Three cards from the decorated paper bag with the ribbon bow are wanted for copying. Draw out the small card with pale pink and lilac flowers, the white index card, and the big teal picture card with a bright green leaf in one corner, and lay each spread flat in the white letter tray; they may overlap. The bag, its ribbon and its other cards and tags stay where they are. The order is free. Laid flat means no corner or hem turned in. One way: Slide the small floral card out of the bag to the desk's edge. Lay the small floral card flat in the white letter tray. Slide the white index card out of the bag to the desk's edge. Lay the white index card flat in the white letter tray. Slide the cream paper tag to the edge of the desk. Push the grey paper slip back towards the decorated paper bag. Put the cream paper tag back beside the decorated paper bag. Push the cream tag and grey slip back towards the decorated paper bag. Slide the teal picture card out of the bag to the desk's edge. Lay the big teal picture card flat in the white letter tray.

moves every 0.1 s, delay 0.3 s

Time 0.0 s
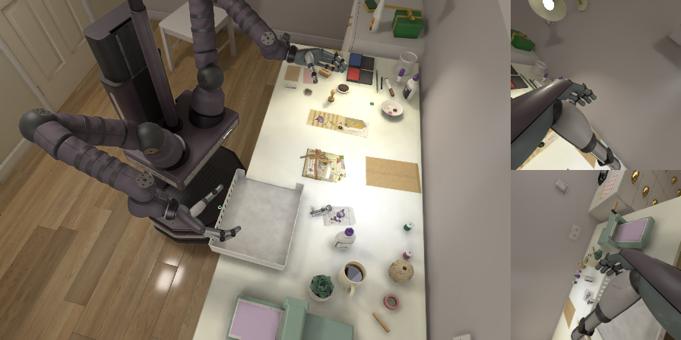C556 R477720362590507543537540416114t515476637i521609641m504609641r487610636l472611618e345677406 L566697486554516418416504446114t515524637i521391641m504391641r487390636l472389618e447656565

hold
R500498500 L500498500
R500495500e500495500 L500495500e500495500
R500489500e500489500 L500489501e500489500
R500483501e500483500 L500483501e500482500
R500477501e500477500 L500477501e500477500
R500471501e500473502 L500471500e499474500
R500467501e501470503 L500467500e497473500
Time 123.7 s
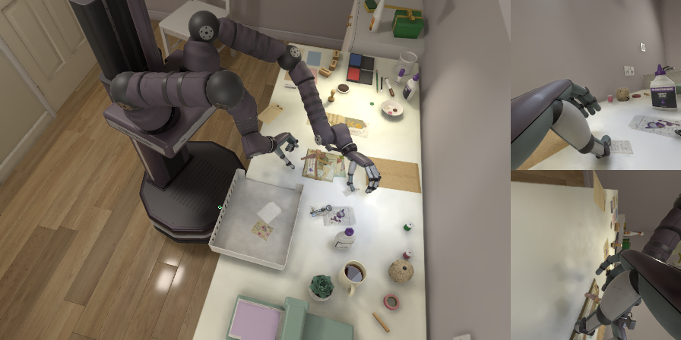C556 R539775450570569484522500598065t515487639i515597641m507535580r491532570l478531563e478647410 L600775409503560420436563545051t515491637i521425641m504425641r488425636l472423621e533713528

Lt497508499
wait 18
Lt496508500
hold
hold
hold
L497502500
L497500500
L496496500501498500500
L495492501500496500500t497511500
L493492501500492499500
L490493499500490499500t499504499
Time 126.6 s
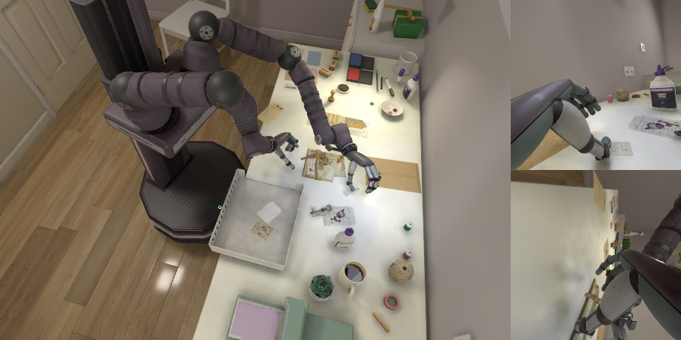C556 R539775450570569484522500598065t515487639i515597641m507535580r491532570l478531563e478647410 L600774409503560420436563545054t514494637i521425641m504425641r488425636l472423621e533713529

L487495497500489500500
L485496495500486500500t501499500
L483498496500483500500t502493502
L484502497501482500500t503491503
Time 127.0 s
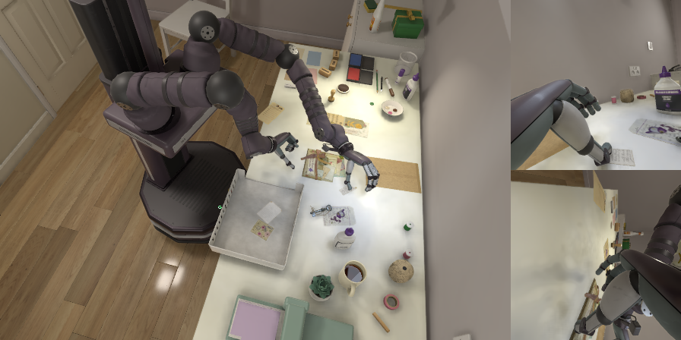C556 R539775451570569484522500598065t515487639i515597641m507535580r491532570l478531563e478647410 L599772410511560421433563539062t512502637i521425641m504425641r488425636l472423621e532716533

L486505498501484500500t502492502
L491508499502489500500t501494500
L494510499t500498500
L497508499
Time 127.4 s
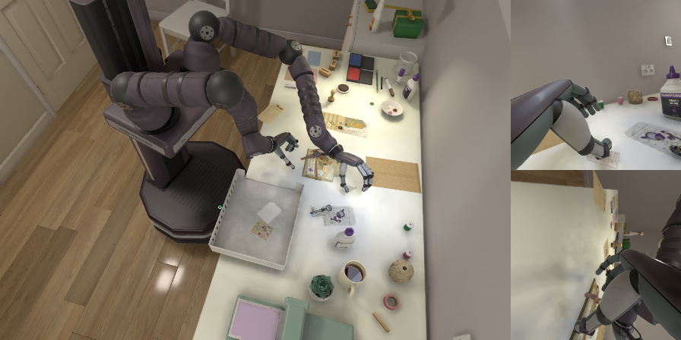C556 R539775450570569484522500598065t515487639i515597641m507535580r491532570l478531563e478647410 L595772408525559423427563525054t514494639i521425641m504425641r488425636l472423621e534710533

L499505500
hold
Lt499502501
L499501503500502500500
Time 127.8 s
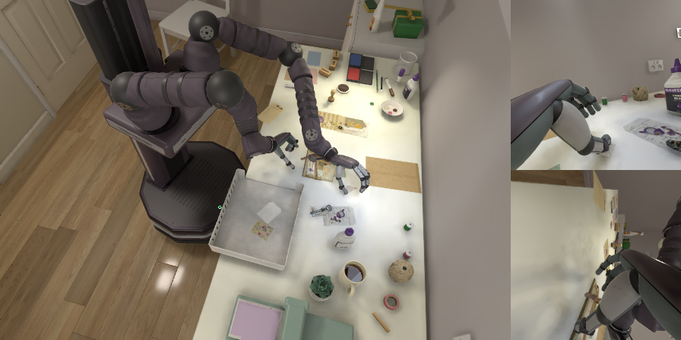C556 R539775450570569484522500598065t515487639i515597641m507535580r491532570l478531563e478647410 L593775408530560426425563521049t516489639i521425641m504425641r488425636l472423621e534710530

L498501508500505500500t498503501
L499501514500507500500t498504500e496505518
L501501519500508500500t497506500e495505522
L505500521499510500500
L508500520499514500500t496507500
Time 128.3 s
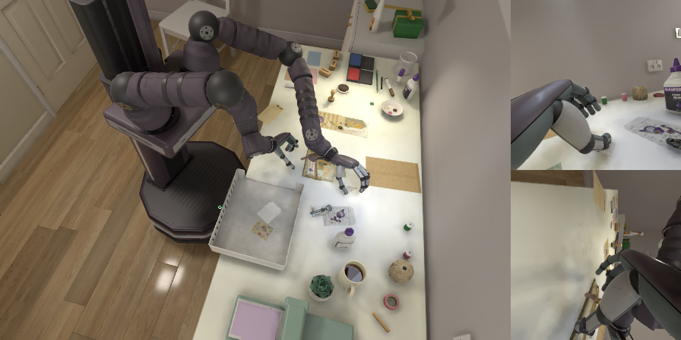C556 R539775450570569484522500598065t515487639i515597641m507535580r491532570l478531563e478647410 L593775409530560426425563522047t517488640i521425641m504425641r488425636l472423621e534710531

L510500517500516500500t496507500
L511501515501516500500t495506500e490518510
L511502513501514499500t495506500e493513503
L510503512501515499500
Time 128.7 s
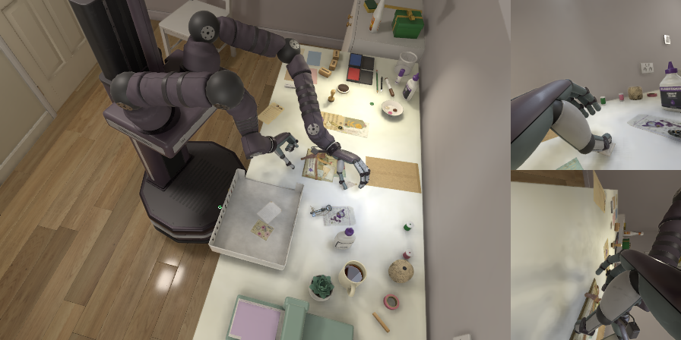C556 R539775450570569484522500598065t515487639i515597641m507535580r491532570l478531563e478647410 L594775414522560423428563528048t517488640i521425641m504425641r488425636l472423621e532712538

L508504512501517500500
L507503514501520500500t494506499
L507502517501522500500t493507499
L505501517501521500500t493507499
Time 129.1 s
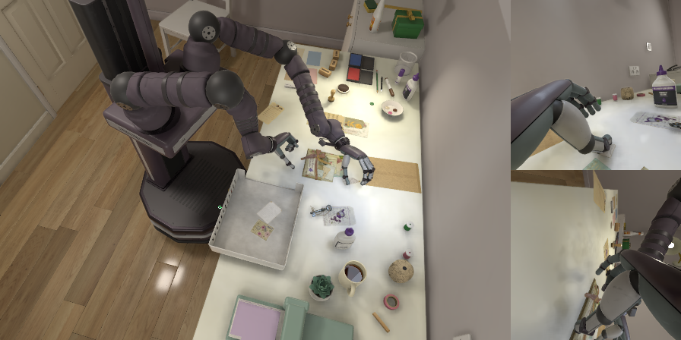C556 R539775450570569484522500598065t515487639i515597641m507535580r491532570l478531563e478647410 L597775418508560420435563541050t517490640i521425641m504425641r488425636l472423621e530716541

L501500512501515500500
Lt493506499
hold
Lt495505499
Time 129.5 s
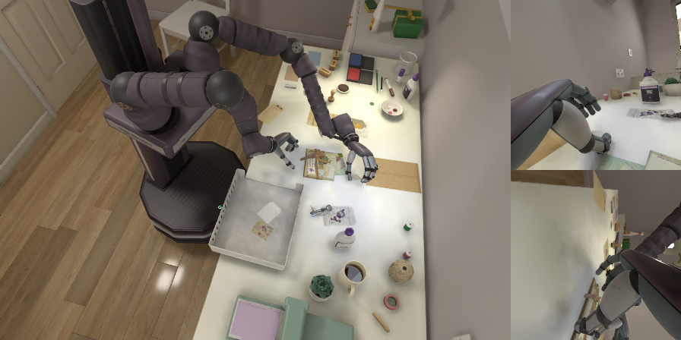C556 R539775450570569484522500598065t515487639i515597641m507535580r491532570l478531563e478647410 L599775423490560420445563555048t517488639i521425641m504425641r488425636l472423621e535707530

Lt496506499
Lt497506500
Lt497509500
Lt497510500
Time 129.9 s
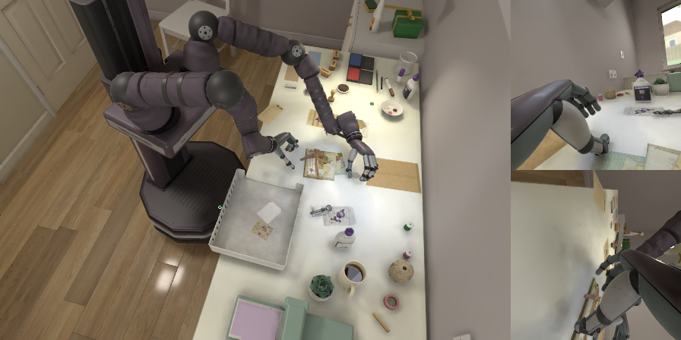C556 R539775451570569484522500598065t515487639i515597641m507535580r491532570l478531563e478647410 L599775424484560422449563559048t513488637i521425641m504425641r488425636l472423621e536706527

Lt498509500
Lt498511500
Lt498511500
Lt498514500
hold
Lt498509499
Lt498508499
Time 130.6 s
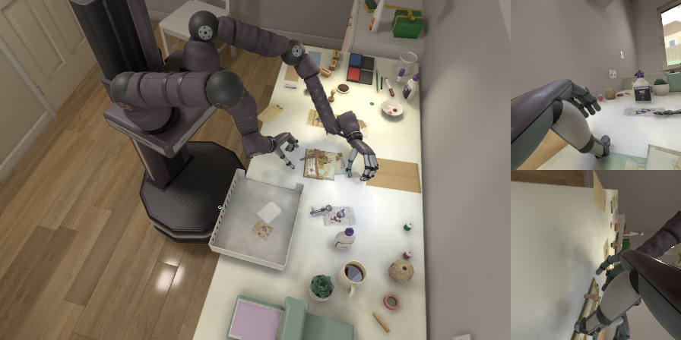C556 R539775450570569484522500598065t515487639i515597641m507535580r491532570l478531563e478647410 L599774424484560422449563559051t514491637i521425641m504425641r488425636l472423621e536706527

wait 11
R512499496500498500500 L498502500
R525499492500496500500 L498500500
R536499489500494500500 L500495500
R537500488500494500500 L502491501500499500500
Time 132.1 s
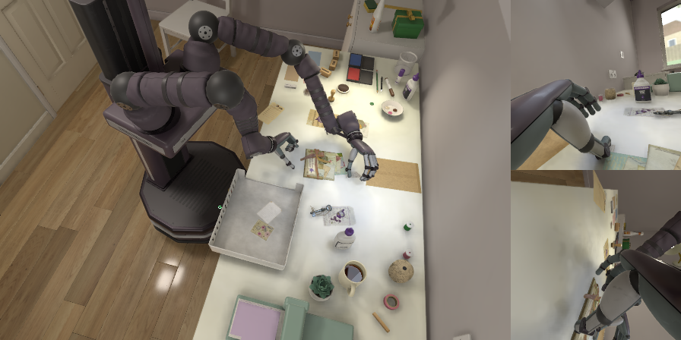C556 R539775451570569484522500598065t515487639i515597641m507535580r491532570l478531563e478647410 L599774424484560422449563559052t515492637i521425641m504425641r488425636l472423621e536706527

R532503490500495500500 L508491503500497500500t498507500
R524506492501496500500 L513493503500494500500t499503500
R513511495 L517496504500493500500t501493502
R506513497 L517497504500492500500t502491502
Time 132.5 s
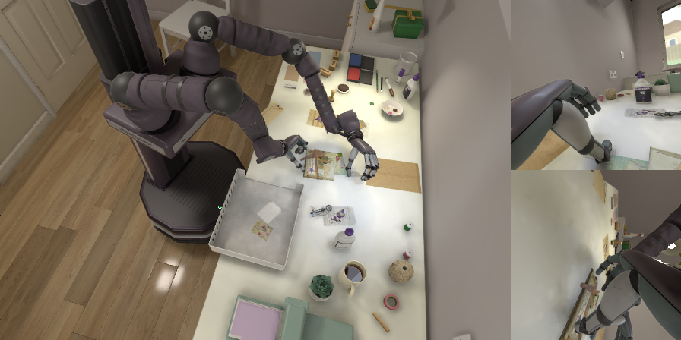C556 R550775447571569488516500599065t515487639i515597641m507535580r491532570l478531563e477650407 L600773424484560422449563559059t513499637i521425641m504425641r488425636l472423621e536705528

R501511500 L512498503t502492502
Lt501496501
hold
Rt503501501
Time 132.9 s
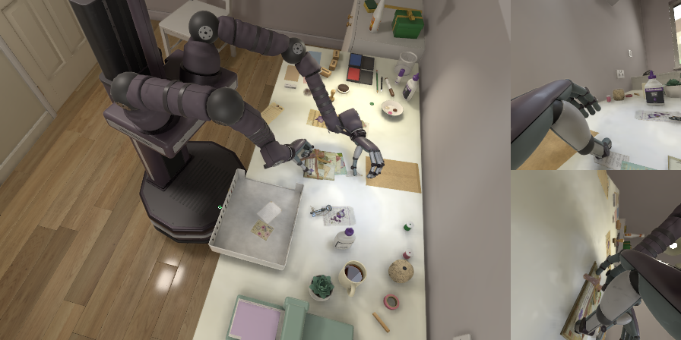C556 R555779446571570491513500599065t514486639i515597641m507535580r491532570l478531563e477655404 L606772426490560421444563554053t514493639i521425641m504425641r488425636l472423621e536705528

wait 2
R499493499t504501500i501501500 L499500504
R500486499500499500500t503502500i501500500 L499502509
R503484497500494500500t502513502i501486500m500500498r500501499l500501499 L499504511
R506487494500488500500t501528503i501470498m500500496r500500496l500500497 L499505509
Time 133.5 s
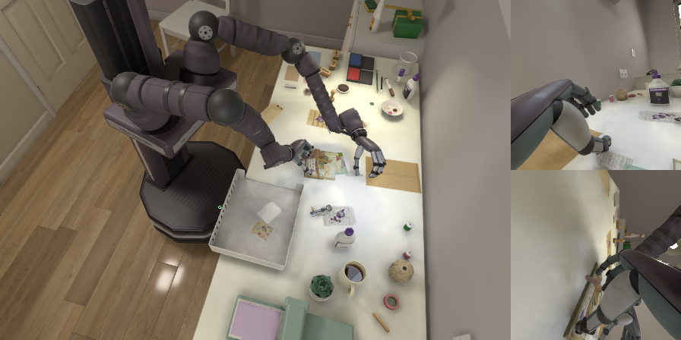C556 R555779446572569491513500599065t513486640i514597641m507535580r491532570l478531563e478657404 L607772426492560420444563553051t515491640i521425641m504425641r488425636l472423621e536705528

R508493490500484500500t501542499i502458492m500500496r500500496l500500497 L498506505
R509496488500483499500t500492498i500510500m500500502r500500502l500500501 L498507501
R510498487500483499500t499481497i499522502e486527469 L498506500
R511498487500482499500i499523503e498518491
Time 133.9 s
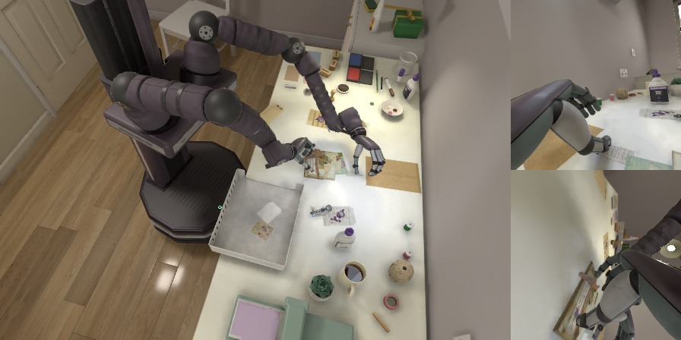C556 R556776446572569495508500600043t515500642i515581641m507535578r491532568l478532561e475655400 L607773429492560420444563553051t515491640i521425641m504425641r488425636l472423621e536705529

R508501489500481500500e508511508
R503507494500485501500 Lt498503500
R500511497500490501500 L498501498t497504500
R499513499 L498501495
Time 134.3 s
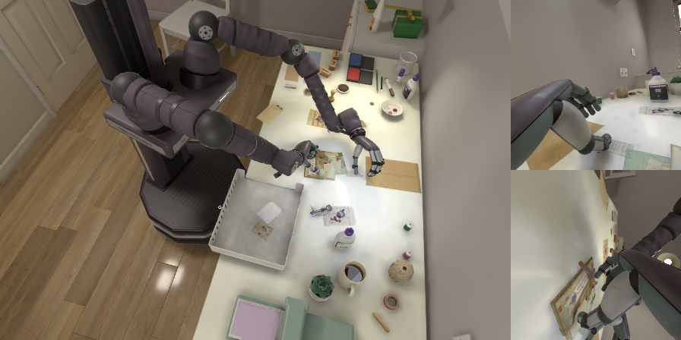C556 R561774442572569508489500599049t515497640i515587640m507535580r491532570l478532562e470663390 L607775429492560420443563553048t517488640i521425641m504425641r488425636l472423621e536707529

R499513499 L497501491t497505500
L496501489t497506500
L495501488t496507500
L495502487
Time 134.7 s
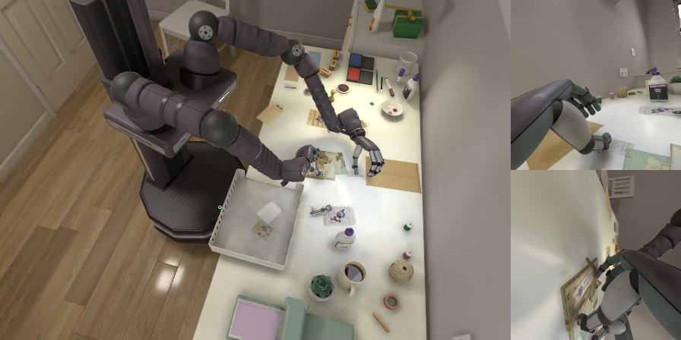C556 R561778441570570517476500597051t515496639i515588641m507535580r491532570l478532562e473666393 L607775429491560421443563554047t517488639i521425641m504425641r488425636l472423621e535707528

L495502488t497507501
hold
hold
Rt502500501i502500500 Lt497507500
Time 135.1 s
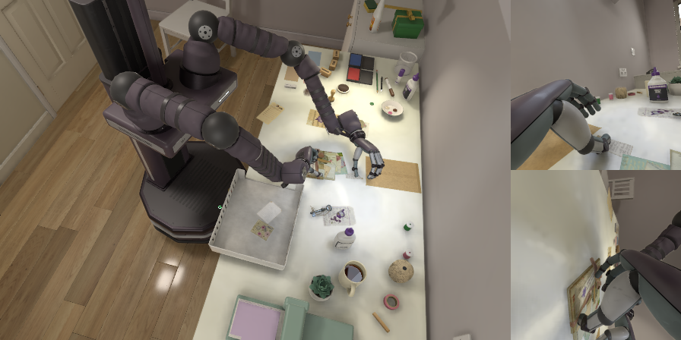C556 R561779441570569518475499597051t514496639i514588640m507535580r491532570l478532562e474667393 L606775426491560420443563553049t515489639i521425641m504425641r488425636l472423621e535707526

hold
R499502500
hold
L496503497t498507500
L493503495e498506502
Rt501501500i501497501 L490503496t498506500
Rt501505500i501493500m500500498r500500498l500500499 L486503498500501500500t498506500
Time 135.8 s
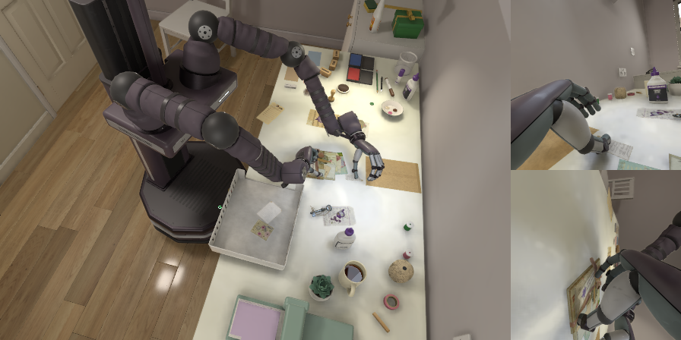C556 R561779441570569518475499597051t515496640i515588640m507535580r491532570l478532562e474667393 L606775424492560421443563554049t515489639i521425641m504425641r488425636l472423621e535707526

Rt501509500i501488499m500500496r500500496l500500497 L484502500t498506499
Ri501489499m500500496 L483501501500502499500t499506499
Rt501506500m500500496r500500496l500501497 L483501502500502499500
Rm500500496r500501496l500501497 L483501502500502500500t499507500
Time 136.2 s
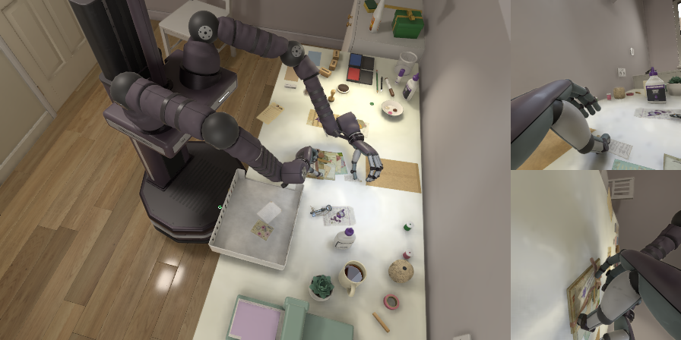C556 R561779441570569518475499597050t515496640i514587641m507535579r491532570l478532562e474667393 L604775423491560421444563554047t515488639i521425641m504425641r488425636l472423621e535707527

Rt501502500i501497501m500500496l500501497 L487501502500502500500t499507500
Rt501500500i501498501r500501498l500501498 Lt499508500
Rm500500501r500501500l500501500
Rr500500502l500500502 Lt498508500
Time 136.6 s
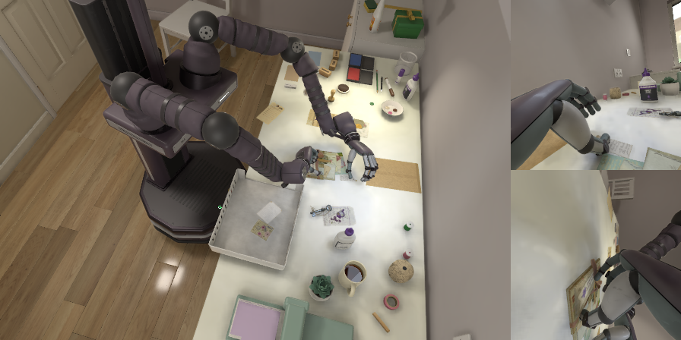C556 R562779441570569518475499597039t514504640i514579640m507535574r491533564l478533558e474668393 L599775424490560421445563555048t515488638i521425641m504425641r488425636l472423621e536706532

Rm500500503r500499503l500499502 Lt498508500
Rm500500503r500499503l500499502 Lt498509500
Rm500500503l500499502 Lt498510500
Rr500500502 Lt497511499
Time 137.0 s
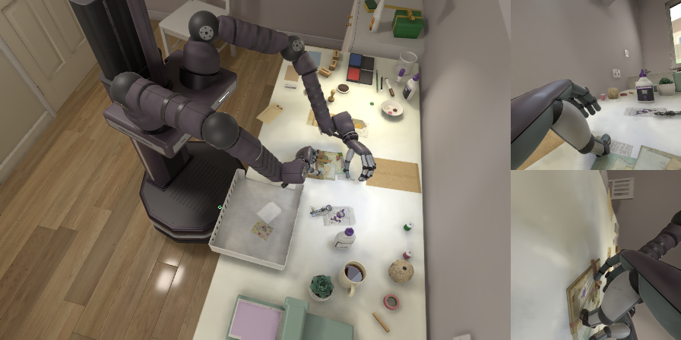C556 R561779441570569519475499597039t514504640i514579640m507535573r491534563l478534557e474667393 L597775424489560421445563555050t516490637i521425641m504425641r488425636l472423621e536705533

Rm500500502
Rl500500501 Lt497509500
Rr500500501
Lt497509500
hold
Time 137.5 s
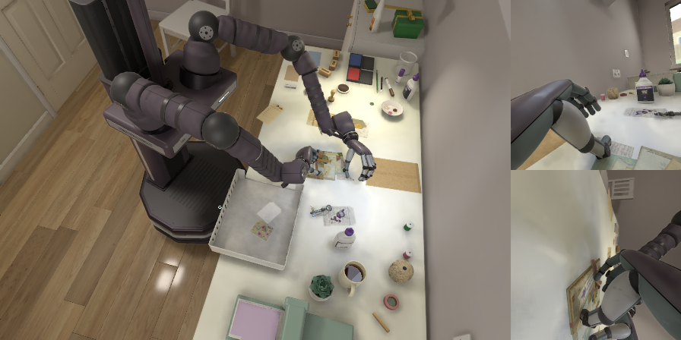C556 R561779441570569519475499597039t514504640i514579640m507535576r491533567l478532560e474668393 L597775424489560421445563555052t516492637i521425641m504425641r488425636l472423621e536705533

hold
Rm500500501l500500501 Lt496509500
Lt496508500
hold
hold
hold
hold
hold
Lt495508500
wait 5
R499494499i501499500r500499501 L506503499500499500500
R499488499t501497500i501503500 L514503498
R500487499t501492500i501508500m500500501r500500502l500499501 L522504497500498499500t494508499
Rt500491500i500510500m500500502 L524504497500498499500
Rr500500501 L524503498500498499500t492506499
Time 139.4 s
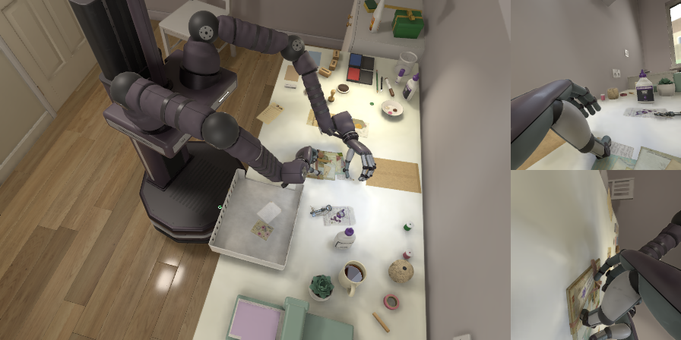C556 R561779441570569519475499597039t514504640i514579640m507535578r491533568l478532562e474667393 L598774424489560421445563555053t516493637i521425641m504425641r488425636l472423621e536705533

L522503500500498499500t491506500
Ri500501500 L515503505t490506500
Ri500501500 L507504509
L498504510t489506499
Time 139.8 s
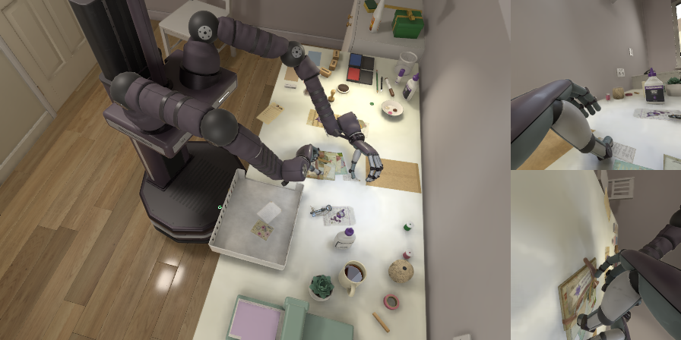C556 R562776441570569518475500597052t514495640i515589641m507535580r491532570l478531562e473664393 L605775423490560421444562554054t518494637i521425641m504425641r488425636l472423621e535707525

L491504507t490506499
L487504505t490508499e499499518
L485504504e499500519
L487504502t495510500
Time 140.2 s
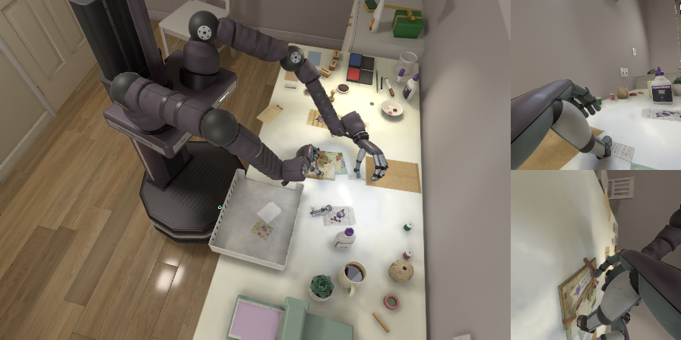C556 R562776441570569518475500597054t514494640i515590641m507535580r491532570l478531562e473664393 L609775424491560420443562553052t516492637i521425641m504425641r488425636l472423621e535709522

Lt497511500
Lt499512500
L496504500t500513500
Lt501512500
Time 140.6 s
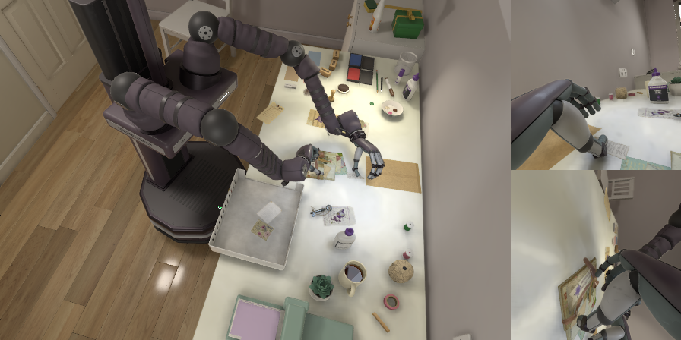C556 R562776441570569518475500597054t514494640i515590641m507535580r491532570l478531562e473664393 L606775426492560420443563553048t510488636i521425641m504425641r488425636l472423621e535707528

Lt500513500
Lt500512500
Lt500511500
hold
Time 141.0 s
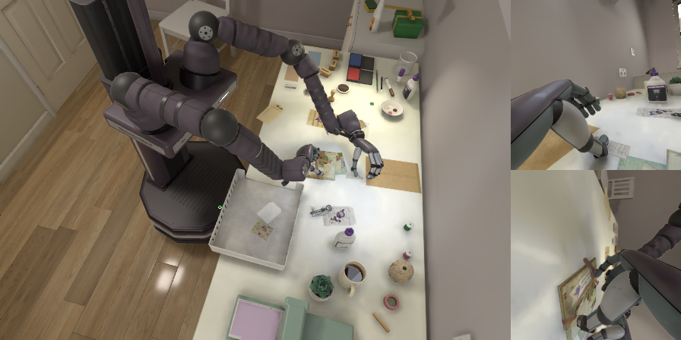C556 R562776441570569518475500597054t514494640i515590641m507535580r491532570l478531562e473664393 L605775426492560420444563553049t512489637i521425641m504425641r488425636l472423621e536707529

Lt499510500
Lt499510500
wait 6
Lt497510500
hold
hold
Lt497509500
hold
hold
hold
hold
Lt496509500
hold
R499504500
R499511500
R499514500
hold
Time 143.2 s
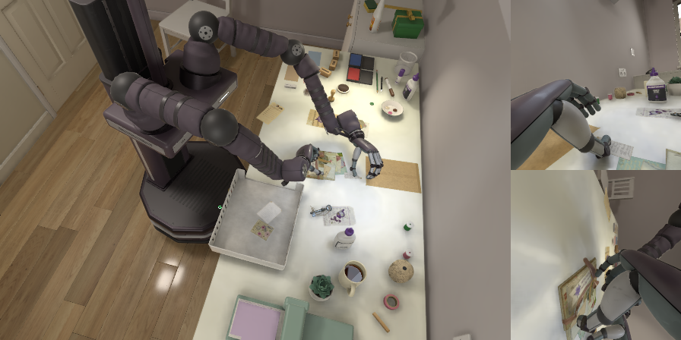C556 R562776441570569518475500597054t514494640i515590641m507535580r491532570l478531562e473664393 L605775426491560420443563553051t515491637i521425641m504425641r488425636l472423621e536707529

L495504499
Rt501500500 L491503497
L487503496500501499500
L485503495t498511499
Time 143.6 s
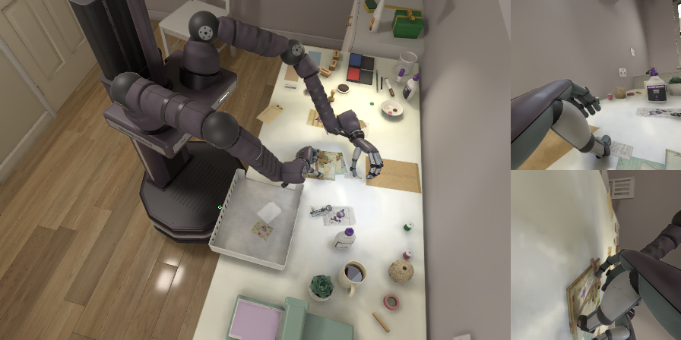C556 R562779441570569518475500597054t514494640i514590640m507535580r491532570l478531562e474667394 L605775426491560420443563553051t515491637i521425641m504425641r488425636l472423621e536707529

Rt502499500i502500501 L484504496500502500500t498510500
L484504496t499510500
L484504497500502500500
L484504498500502500500
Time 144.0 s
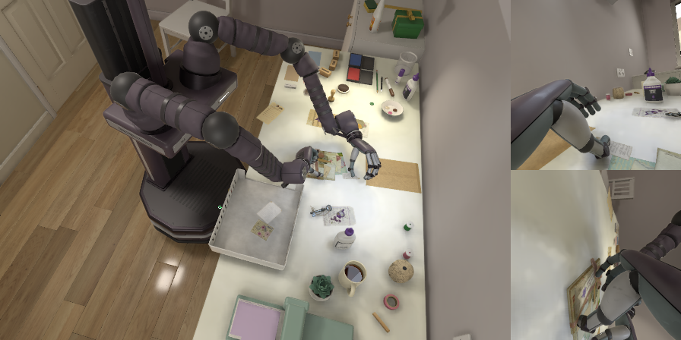C556 R562779441570569518475499597054t514494640i514590640m507535580r491532570l478531562e474667394 L602774425491560421444563554051t514491637i521425641m504425641r488425636l472423621e536706530

L485504498500503500500
L484504498500503500500
Ri502500500 L485504498500503500500
L485504498500503500500
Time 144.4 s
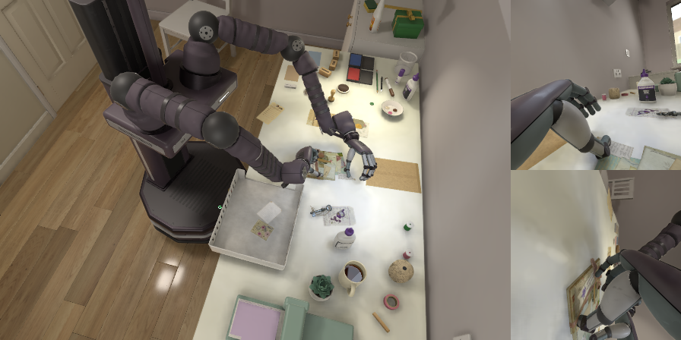C556 R562779441570569519475499597054t515494640i515590641m507535580r491532570l478531562e474667394 L598775424489560421445563555051t515491637i521425641m504425641r488425636l472423621e536705533

L486504498
L487504498500503500500t499510500
Rt502499499 L489504499
L492504499
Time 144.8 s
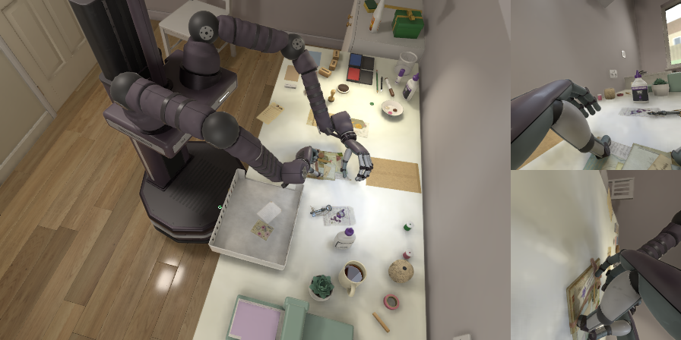C556 R562779441570569519475499597054t515494640i515590640m507535580r491532570l478531562e474667394 L594775424487560421447563557051t515491637i521425641m504425641r488425636l472423621e536704534

hold
Rt502499500
hold
hold
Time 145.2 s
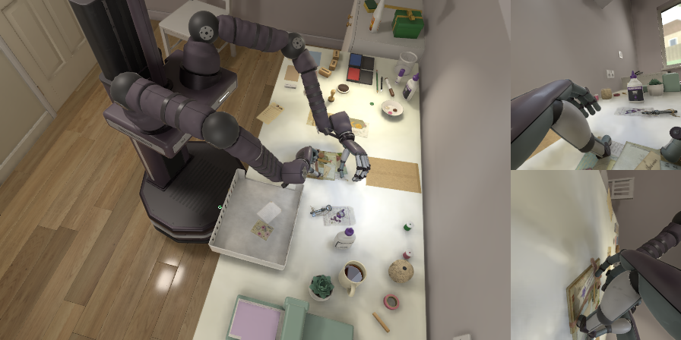C556 R562779441570569519475499597054t515494639i515590640m507535580r491532570l478531562e474667394 L591775424485560422448563558051t516492637i521425641m504425641r488425636l472423621e536704535

Rt501499501
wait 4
Rt502500500 Lt497509499
hold
hold
Lt497510500
Lt497509500
hold
Rt501500499
hold
Ri501499501
hold
hold
hold
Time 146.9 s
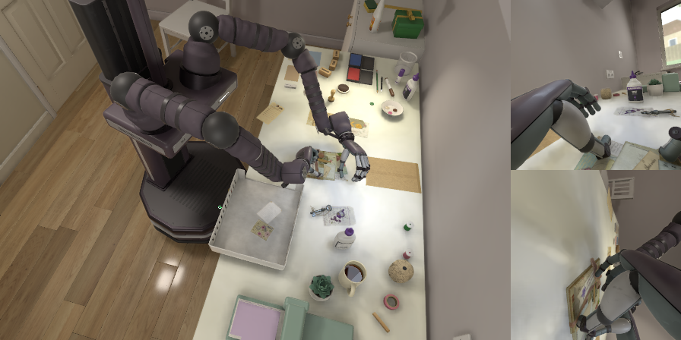C556 R562779441570569518475499597055t515493639i515590640m507535580r491532570l478531562e474667394 L591775424485560422448563558051t516491636i521425641m504425641r488425636l472423621e536704535

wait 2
Rt501501501i502499500
hold
L497503500
L494503499500501499500
L491503499500502499500
L488503499
L487503498500503500500
L486502498500503500500e498504503
L487502498500503500500e499504501
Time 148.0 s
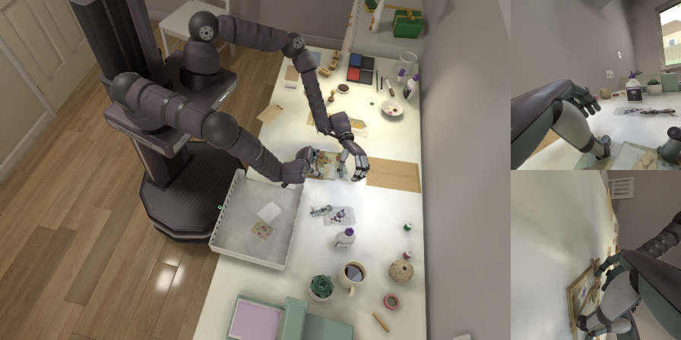C556 R562779441570569518475499597054t515493640i515590641m507535580r491532570l478531562e474667394 L590775424484560422449563559051t515491636i521425641m504425641r488425636l472423621e536703535

L489501499
L493498499
L496491499
L498484500t499508500
